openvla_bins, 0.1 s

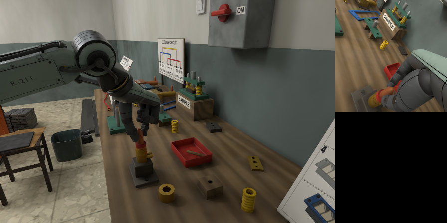R -78 61 568, 3 93 36, 58 -32 75, 8, tips 20 36 149, 21 73 151, 8 54 75, -13 51 67. Camera 396, -3 -94 -35

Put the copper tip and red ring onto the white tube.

128 127 128 128 128 128 19 128 127 128 128 129 128 128 128 128 128 128 128
